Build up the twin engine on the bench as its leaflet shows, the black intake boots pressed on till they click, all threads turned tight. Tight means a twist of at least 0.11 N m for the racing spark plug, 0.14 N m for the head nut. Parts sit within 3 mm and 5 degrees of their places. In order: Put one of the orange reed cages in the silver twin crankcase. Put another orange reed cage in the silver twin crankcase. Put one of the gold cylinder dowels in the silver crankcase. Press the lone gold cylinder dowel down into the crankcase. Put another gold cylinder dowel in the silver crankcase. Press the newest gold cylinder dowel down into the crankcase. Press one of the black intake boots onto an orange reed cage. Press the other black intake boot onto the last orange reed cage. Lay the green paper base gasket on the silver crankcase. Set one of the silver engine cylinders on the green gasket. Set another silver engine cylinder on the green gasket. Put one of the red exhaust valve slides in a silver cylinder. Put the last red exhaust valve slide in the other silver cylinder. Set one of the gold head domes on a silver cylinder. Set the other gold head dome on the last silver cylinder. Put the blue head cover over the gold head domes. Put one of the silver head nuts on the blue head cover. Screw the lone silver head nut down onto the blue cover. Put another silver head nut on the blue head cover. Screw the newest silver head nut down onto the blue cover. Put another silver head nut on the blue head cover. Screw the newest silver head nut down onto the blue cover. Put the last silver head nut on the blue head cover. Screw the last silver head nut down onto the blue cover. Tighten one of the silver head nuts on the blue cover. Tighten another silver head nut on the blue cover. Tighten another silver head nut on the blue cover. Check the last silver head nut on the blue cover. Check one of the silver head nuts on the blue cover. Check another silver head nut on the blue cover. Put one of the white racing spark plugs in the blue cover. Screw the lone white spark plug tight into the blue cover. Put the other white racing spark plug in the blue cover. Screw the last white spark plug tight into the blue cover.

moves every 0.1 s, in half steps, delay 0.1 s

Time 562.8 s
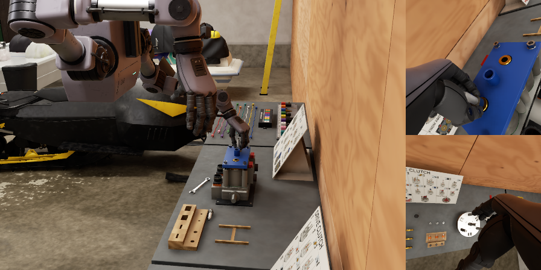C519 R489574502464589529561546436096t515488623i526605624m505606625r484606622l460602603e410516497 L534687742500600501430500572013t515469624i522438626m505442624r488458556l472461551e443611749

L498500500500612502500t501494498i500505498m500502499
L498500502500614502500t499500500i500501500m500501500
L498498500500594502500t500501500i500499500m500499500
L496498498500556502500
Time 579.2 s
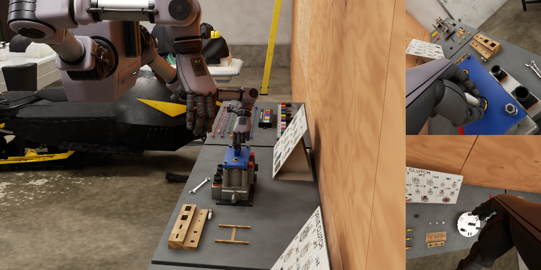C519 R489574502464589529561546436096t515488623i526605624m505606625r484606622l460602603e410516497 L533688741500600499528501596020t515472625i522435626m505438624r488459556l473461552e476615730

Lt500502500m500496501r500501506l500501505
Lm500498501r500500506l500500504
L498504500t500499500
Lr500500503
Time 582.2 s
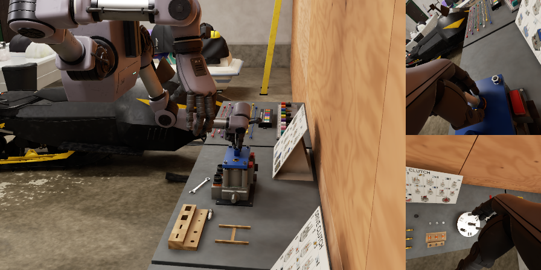C519 R489574502464589529561546436096t515488623i526605624m505606625r484606622l460602603e410516497 L533689742501600499543499410025t515473624i522433625m505433625r489460566l473462559e465633705

L502496500500440502500t500497500i500505500m500505500
L498498500500496502500t500502500i500505500m500505500
L498500500500556502500i500505500m500505500
L498502500500598500500t501497500i500501500m500501500
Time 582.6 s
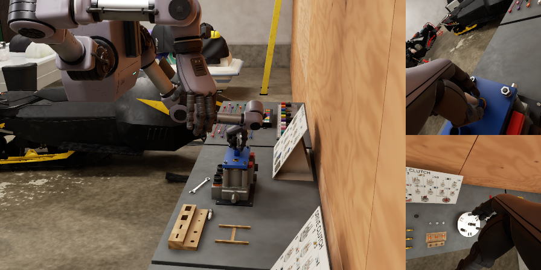C519 R489574502465589529561546436096t515488623i526605624m505606625r484606622l460602603e410516497 L533688742500600500569500428018t515471624i522437626m505438625r489460566l473462559e471631705

L500500500500614500500t501491498i500503498m500502498r500500499l500500499
L500500500500614500500t501485496i500506497m500504497r500500497l500500497
L500500500500614500500t500486496i499507497
L498498502500614498500m500505498r500500497
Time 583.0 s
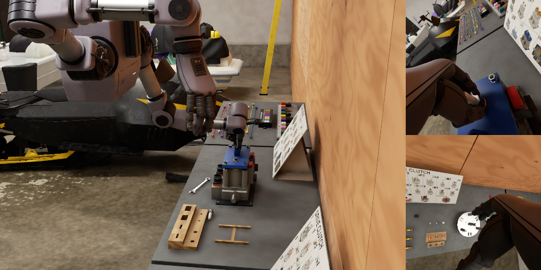C519 R489574501464589529561546436096t515488623i526605624m505606625r484606622l460602603e410516497 L533688741499600500500500400016t516470624i522438625m505440624r489460565l473462558e451637709

L498498502500616498500r500500497l500500498
L500498502500614498500l500500498
L500498502500614498500r500500497l500500498
L500498502498610498500r500499497l500499498
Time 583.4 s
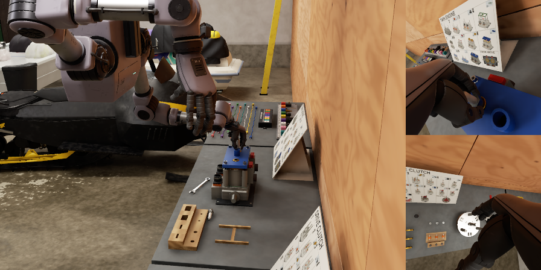C519 R489574501464589529561546436096t515488623i526605624m505606625r484606622l460602603e410516497 L533688741499600501425500433015t516470624i522438625m505440624r489460561l473462555e433632725

L500498500498606498500
L500498500498598498500
L498498502498590500500t499488497r500499498l500499498
L498498502498588502500
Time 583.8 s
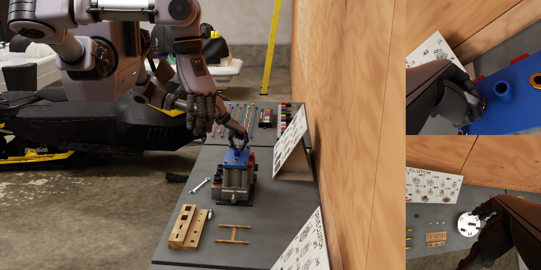C519 R489574502464589529561546436096t515488623i526605624m505606625r484606622l460602603e410516497 L533688741500600501400500504015t515469624i522438625m505440624r488459558l473461553e430619743

L500500502498584502500
L500498502498586500500
L500498502498590500500
L500498502498598500500
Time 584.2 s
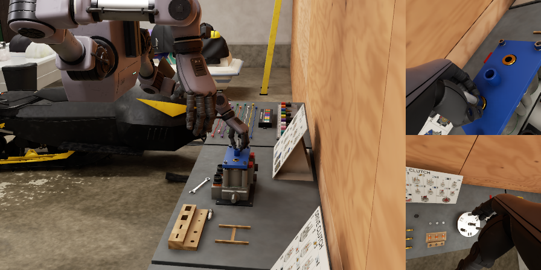C519 R489574502464589529561546436096t515488623i526605624m505606625r484606622l460602603e410516497 L533688742500600501422499563015t515469624i522438625m505440625r488458556l472461551e441611749

L500498500498610502500t500491497i499507498r500499500l500499500
L500498500500612502500t500496499i500503499m500502499
L500498500500612502500t500501500i500499500m500501500r500501500l500501500
L500498498498582504500m500499500r500501500l500501500
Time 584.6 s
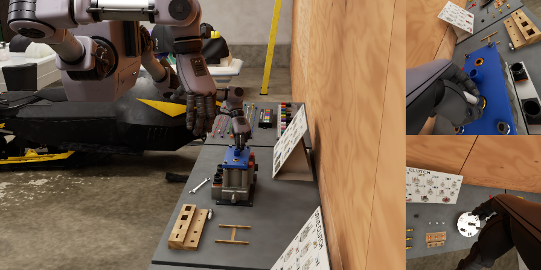C519 R489574502464589529561546436096t515488623i526605624m505606625r484606622l460602603e410516497 L533689742501600501487499599015t515469624i522437625m505439625r488457556l472460551e462615739

L498498498498540504500t500501500m500499500
L496500500502480502500t500501500i500499500m500498500
L498502502502422502500t500502500i500497500m500497500
L496500502500392502500t500503500m500497500
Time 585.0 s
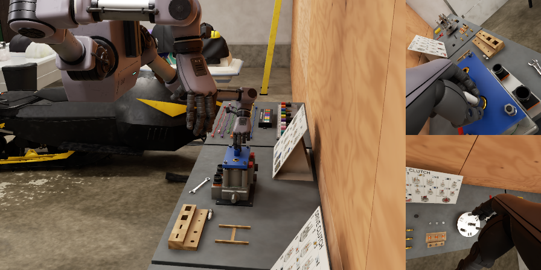C519 R489574501465589529561546436096t515488623i526605624m505606625r484606622l460602603e410516497 L534688742501600500517500599019t514471624i522436625m505438625r488458556l472461551e472615732

L500498500498386500500t500502500m500498500
L500498498498390498500
L500498498498396498500
L500498496498402498500
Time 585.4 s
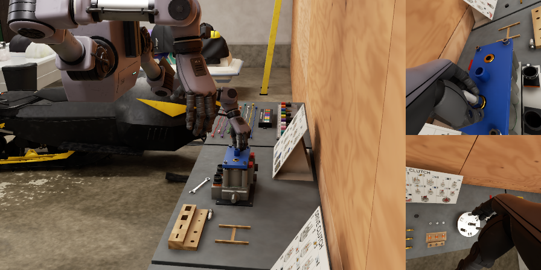C519 R489574502465589529561546436096t515488623i526605624m505606625r484606622l460602603e410516497 L533689742499600502443498582024t514473624i522433625m505434625r488458556l472461551e448613747

L500500496498410496500m500499500r500500502l500500502
L500500496498412496500m500498500r500501504l500501504
L502498496500412498500t500501500r500501505l500501505
L504498498500410498500r500501504
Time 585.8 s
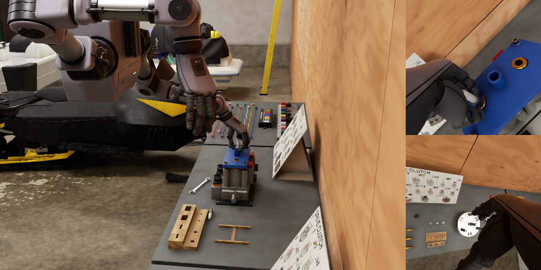C519 R489574502465589529561546436096t515488623i526605624m505606625r484606622l460602603e410516497 L533689742499600500404499529025t514473624i522433625m505434625r488459558l473461553e433614747

L502500500500406498500
L502500500500394498500i500499500r500500503l500501502
L502498498502388498500r500500503l500501502
L502498498502386498500r500500503l500500502
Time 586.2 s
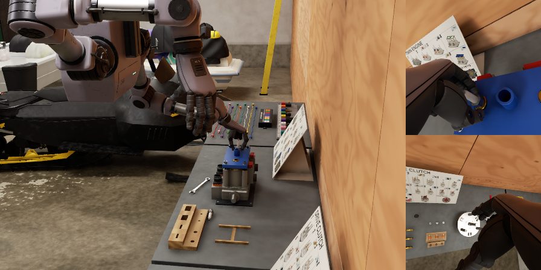C519 R489574502464589529561546436096t515488623i526605624m505606625r484606622l460602603e410516497 L533688742499600499413499451026t514474624i522433625m505433625r489460563l473462557e431629729

L502500500502384500500t501501500r500500502
L502500500502386500500l500500501
L502498498502386500500
L502500498500386502500
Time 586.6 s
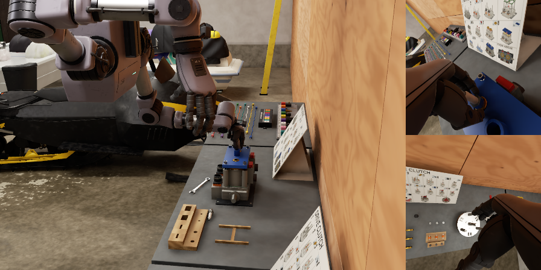C519 R489574502464589529561546436096t515488623i526605624m505606625r484606622l460602603e410516497 L533688742500600499468499405027t515474624i522432625m505433625r489460565l473462559e442636715

L502498500500382502500t500499500i500501500m500502500
L502498500502384502500t500496500i500504500m500504500
L500498500502398502500m500504500
L502498498500430502500t500496500i500504500m500504500
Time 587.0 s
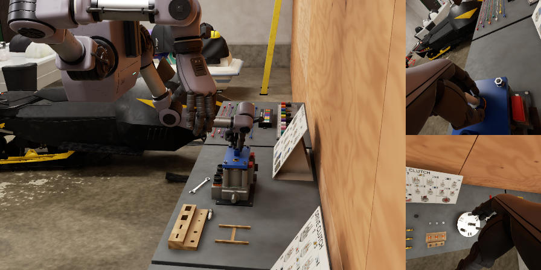C519 R489574502464589529561546436096t515488623i526605624m505606625r484606622l460602603e410516497 L533689742501600500548499412025t515473624i522433625m505434625r489460566l473463559e464634705

L500498500500468502500t500497500i500504500m500504500
L498500500500490502500t500502500i500504500m500504500
Li500504500m500505500
Li500499500m500505500
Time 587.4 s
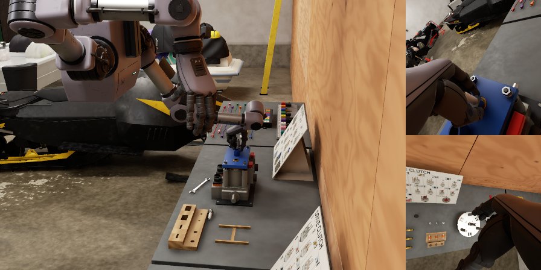C519 R489574502464589529561546436096t515488623i526605624m505606625r484606622l460602603e410516497 L533688741500600500573500432018t515472624i522438625m505439625r489460566l473463559e473630704

Li500499500m500505500
Lt500497500i500501500m500500499
Lt501493499i500505499m500502498r500500499l500500499
L504498498r500500497l500500497
Lt501493499m500504499
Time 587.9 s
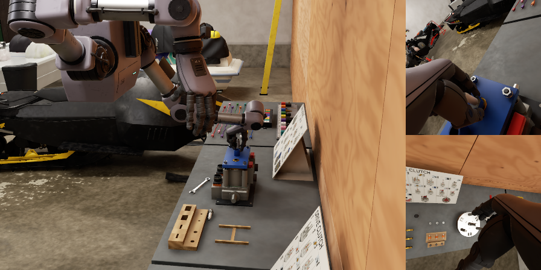C519 R489574502464589529561546436096t515488623i526605624m505606625r484606622l460602603e410516497 L533688742500600500573500432016t515472624i522439625m505442625r489460565l473463559e473630704

Lt501493498i500505498m500504498r500500497
Lt501492498i500506498m500505498r500500497l500500498
Lt501491497m500506497l500500498
Lt501489497i499507498r500500497l500500498
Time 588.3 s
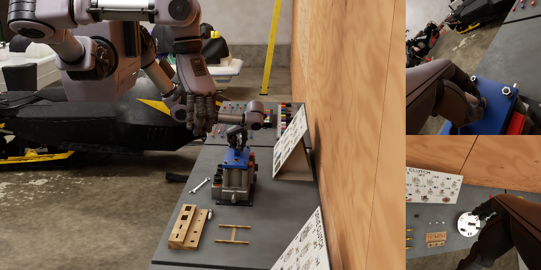C519 R489574502464589529561546436096t515488623i526605624m505606625r484606622l460602603e410516497 L533688741500600500573500432015t515470624i522439625m505442625r489460561l473462556e474630704

L502498500500534498500t501488497i499508498m500507497r500499497l500499498
L502498500500578498500t501489497l500499498
L502498500500606500500i499509497r500499498l500499498
L502498500500614500500t501491497i499508497m500506497r500499498l500499498
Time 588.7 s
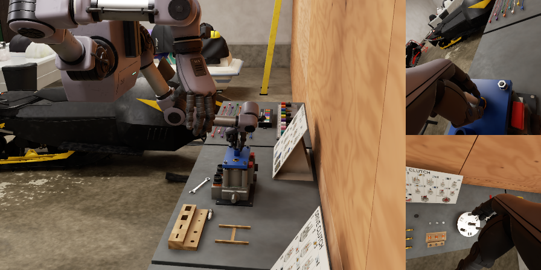C519 R489574502464589529561546436096t515488623i526605624m505606625r484606622l460602603e410516497 L533688741500600500545500411014t515470624i522439626m505442625r488459558l473462553e467633705

L502498500500616498500t501490497
L502498500500614498500t501489497r500499499l500499499
L502498500500614498500t501490498m500505498l500499499
L502498498500612498500t501489497m500506498
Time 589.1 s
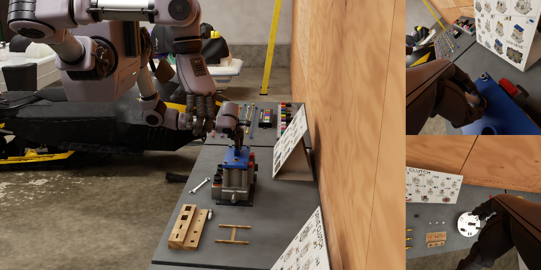C519 R489574502464589529561546436096t515488623i526605624m505606625r484606622l460602603e410516497 L533688742499600500462500408014t515470624i522439625m505442625r488458556l472461551e444637713

L500498498500612498500
L500498498498612500500m500506497
L500498498498608500500
L500498498498600500500
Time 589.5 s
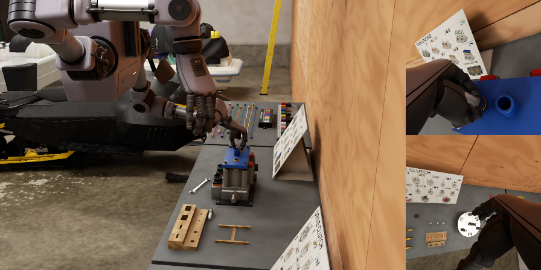C519 R489574502465589529561546436096t515488623i526605624m505606625r484606622l460602603e410516497 L533688742499600501403500475014t515469624i522439625m505442625r488457556l472460551e429624737

L500498498498592500500
L500500500496588500500
L500500500496584500500
L498498500498584502500
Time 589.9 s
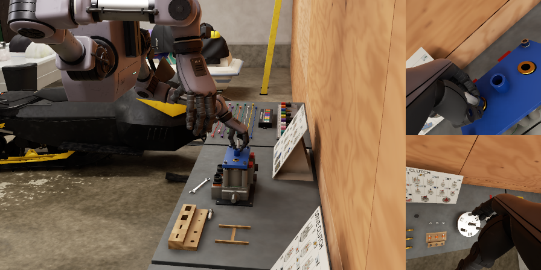C519 R489574502464589529561546436096t515488623i526605624m505606625r484606622l460602603e410516497 L533688742500600501405500533014t515470624i522439625m505442625r488457556l472460551e433615746

L498498500500588502500
L498498500500594500500
L498498500498604500500
L500498500500610502500t500493498i499506498m500504498
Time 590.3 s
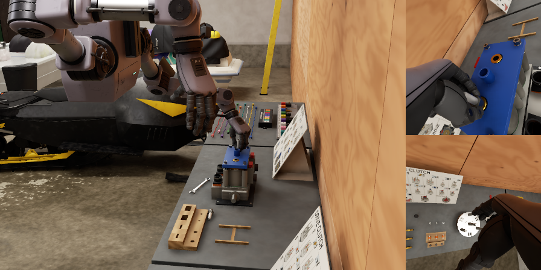C519 R489574501464589529561546436096t515488623i526605624m505606625r484606622l460602603e410516497 L534688742501600501454500589014t515469624i522439625m505442625r488457556l472460551e451613745

L500498502500612502500t500498500i500502500m500501500
L498498500500606502500t500501500i500499500m500499500
L498498500500572502500
L498500500502524502500t500501500m500499500
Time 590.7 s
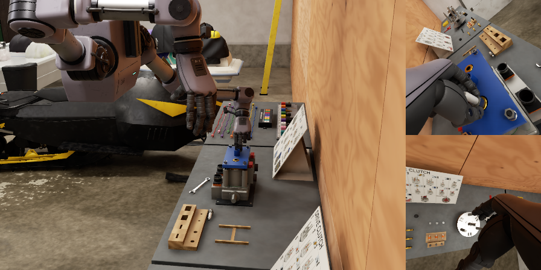C519 R489574501464589529561546436096t515488623i526605624m505606625r484606622l460602603e410516497 L534688741501600499519501598016t515471624i522437626m505442625r488457556l472460551e471615733

L496504504504462502500t500501500i500499500m500498500
L498502504502416502500t500503500i500497500m500496500
L496502502500394502500t500504500i500495500m500496500
L498500500500390500500t500502500m500497500
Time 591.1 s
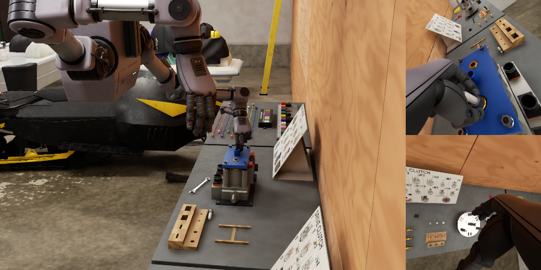C519 R489574502464589529561546436096t515488623i526605624m505606625r484606622l460602603e410516497 L533688742500600501484499599021t515473624i522435626m505438625r488457556l472460551e465615737

L498500498498394498500t500499500i500499500
L498500498498396498500t500499500
L500500498500404498500
L502500496500410496500
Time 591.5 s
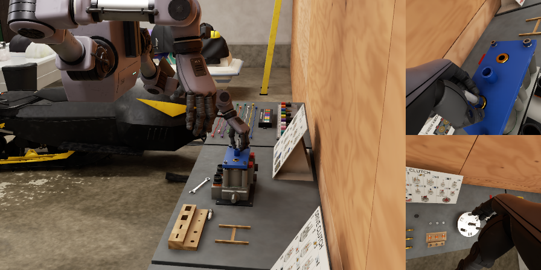C519 R489574502465589529561546436096t515488623i526605624m505606625r484606622l460602603e410516497 L533688742498600501421498561024t515473624i522433625m505436625r488457556l472460551e443612748

L502498494500416496500i500499500m500497500r500502505l500501504
L502498496500414496500t500501500r500501505l501503505
L502498498500412496500m500497500r500500506l501502506
L500500498500404498500r500501505l500501505
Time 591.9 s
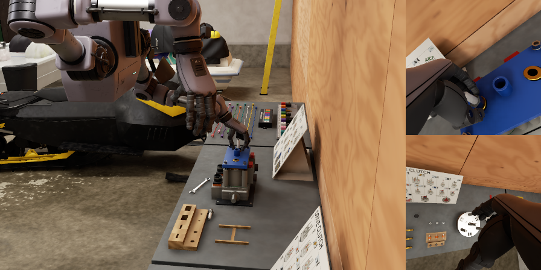C519 R489574502464589529561546436096t515488623i526605624m505606625r484606622l460602603e410516497 L533688742499600500400499495026t515474624i522432625m505433625r488458561l473463556e430620742

L500500498502396498500i500502500m500501500r500502505l500500504
L502498496502390498500t500496500i500505500m500505500
L502498496502392498500i499506500r500500502
L502498498502420498500i499506500m500505500
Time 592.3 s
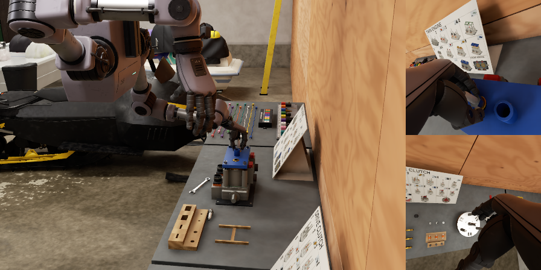C519 R489574501464589529561546436096t515488623i526605624m505606625r484606622l460602603e410516497 L533688741499600499425499434022t515472624i522435626m505435625r489460566l473463559e432630729

L502498498502458500500t500499500m500505500
L500500502502516500500t500501500i500502499m500501500
L500502500502566500500t500496499i500504499m500502499r500500499l500500499
L496500500500592500500t501490498i500505499m500503498r500500497l500500498
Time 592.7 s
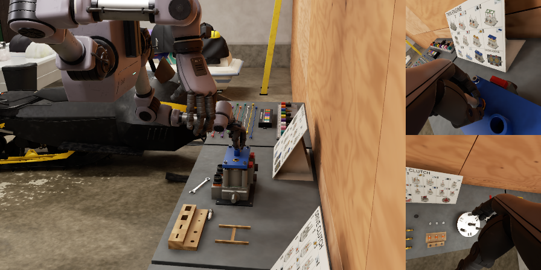C519 R489574501465589529561546436096t515488623i526605624m505606625r484606622l460602603e410516497 L534688741500600500434500424018t515472624i522439625m505439626r489460566l473463559e436634721

L498498500500596500500t501486496i499507498m500505497l500500497
L500498500500598498500r500500497
L500498500498600498500t500488497i499508498m500506498r500500498l500500498
L500498502498594500500t500495499i500503499m500502499r500500499l500500501
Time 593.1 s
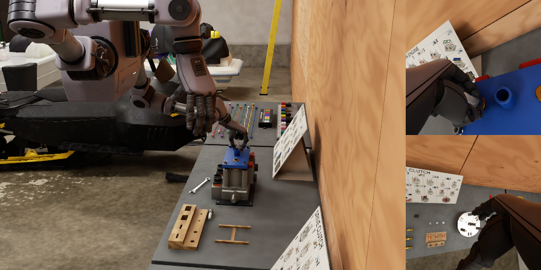C519 R489574502464589529561546436096t515488623i526605624m505606625r484606622l460602603e410516497 L533689741499600501401499485015t516469624i522439626m505440624r489460563l473463557e430624737

L500498502500588500500t499501500i500500501m500499500r500500502
L500498498498572498500i500499500r500500502
L500498496498544498500t500502500m500497501
L500498498498518500500t500502500i500500499
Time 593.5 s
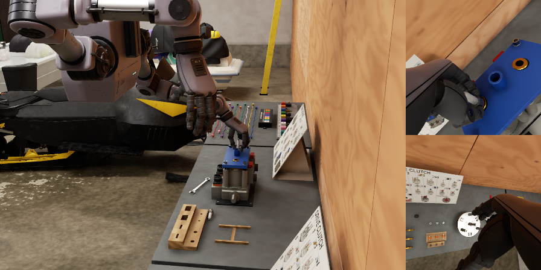C519 R489574502465589529561546436096t515488623i526605624m505606625r484606622l460602603e410516497 L533688742500600500409500541018t516471624i522436627m505439624r489460564l473462558e435613748

L500500498500506500500t500503500i500498499m500497500
Lt500504500i500496499m500495500
Lt500502500i500497500m500496500
Li500496500m500497500r500500501l500500501
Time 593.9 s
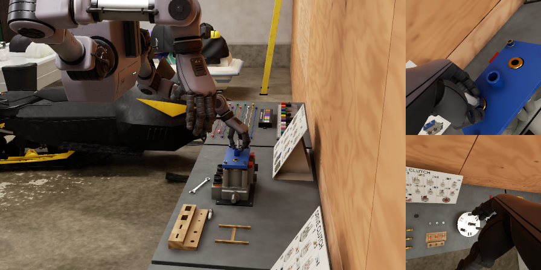C519 R489574502464589529561546436096t515488623i526605624m505606625r484606622l460602603e410516497 L533688741500600500411500545025t516474624i522434625m505435625r489460564l473462558e436612749

Li500498500
Li500499500m500499500r500500502l500500501
L498500502l500500501
hold
hold
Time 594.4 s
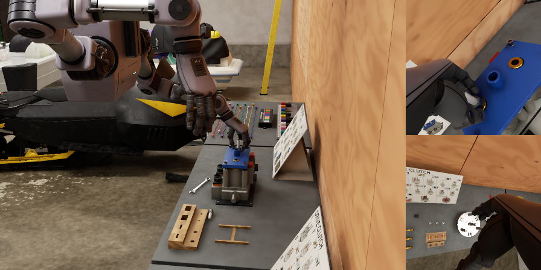C519 R489574502464589529561546436096t515488623i526605624m505606625r484606622l460602603e410516497 L533688742500600500411500545027t516474624i522431626m505432625r489460566l473463559e436612749

hold
L500500500500512500500
L500500500500522500500i500503500m500501501
L502498500500526500500t499496501i499506500m500504501
L500500498498524500500t499496500
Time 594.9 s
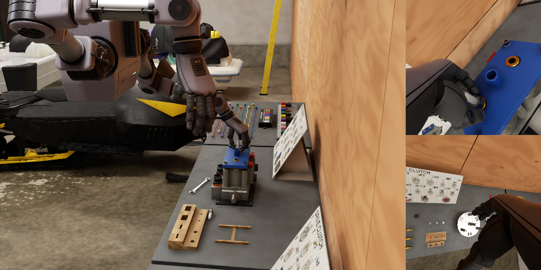C519 R489574502464589529561546436096t515488623i526605624m505606625r484606622l460602603e410516497 L533688742500600500414500552027t516474624i522432626m505432625r489460566l473462559e438611749

L500500500498516500500t499496500i499506500m500506500
Lt500495500i499506500m500506500
Lt500501500i500502499m500506499
L500500500500504500500t500498500i500504499m500502499
